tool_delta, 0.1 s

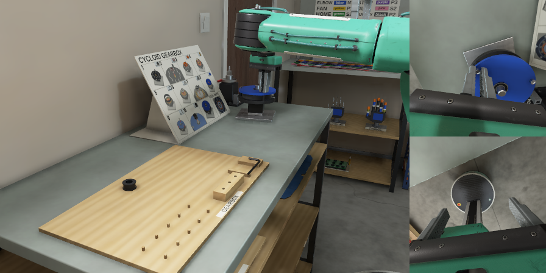R 499 26 1221, -1 100 -1, 62 1 78, 110. L 217 278 1312, -1 100 0, -72 0 69, 9. Base. Camera 403, 0 33 94, 100 0 0

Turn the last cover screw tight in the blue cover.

R500500500 L500499501501500559492 B500500500
